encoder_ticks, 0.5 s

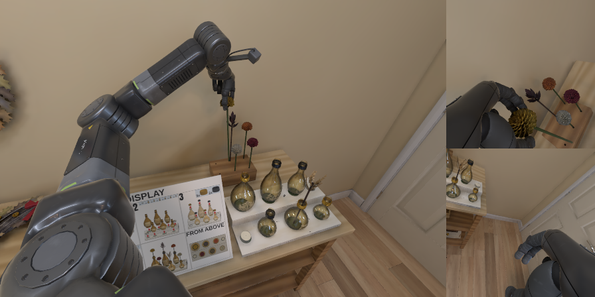R joints 132 89 -94 111 105 -87 1, 346 -397 1266, 0 0 -100, 90 43 0, 43, tips 15 18 124, 24 76 126, 7 76 125, -10 40 66, -21 39 60. L joints 93 67 -64 92 61 -94 47, 504 461 1238, 2 1 -100, -87 -50 -2, 38, tips 15 -20 124, 24 -73 125, 6 -74 125, -10 -40 64, -21 -39 58. Torso joints 389. Base. Head 43 37. Camera 54 59 1495, 58 55 -60, 68 -73 0
3548,3061,975,3312,3245,1054,2062,43,15,18,124,24,76,126,7,76,125,-10,40,66,-21,39,60,3103,2809,1322,3092,2747,980,2579,38,15,-20,124,24,-73,125,6,-74,125,-10,-40,64,-21,-39,58,389,0,0,2048,2537,2469

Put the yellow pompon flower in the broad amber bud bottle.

3548,3063,975,3313,3245,1055,2061,43,15,18,125,24,75,126,7,76,125,-10,41,66,-21,39,59,3229,2727,1320,3215,2808,795,2737,36,15,-22,124,24,-71,125,6,-73,125,-10,-40,64,-21,-40,58,389,0,0,2048,2537,2469
